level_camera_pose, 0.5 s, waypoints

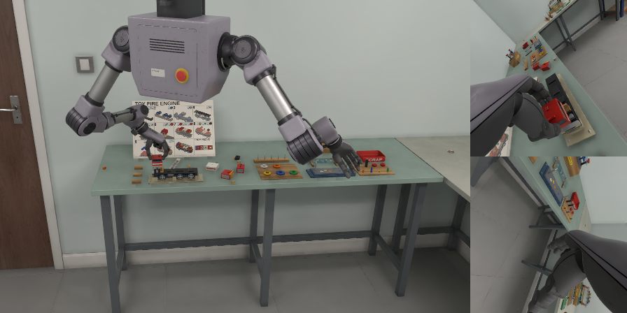R 460 742 1604, 47 76 -45, 35 30 89, 96, tips 15 -12 123, 26 105 124, 5 106 125, -16 106 122, -40 102 103. L -337 820 1916, -1 100 1, -98 0 -21, 41, tips 15 -18 124, 23 -74 125, 5 -74 125, -12 -43 56, -28 -41 51. Base. Camera 934, 1 39 92, 100 -2 0
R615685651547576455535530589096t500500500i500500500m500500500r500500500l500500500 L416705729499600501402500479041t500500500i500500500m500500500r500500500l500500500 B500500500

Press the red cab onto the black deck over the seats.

R615686651547576455535530589096 L418706727500600500401500487026t501486498i499507499m500506498
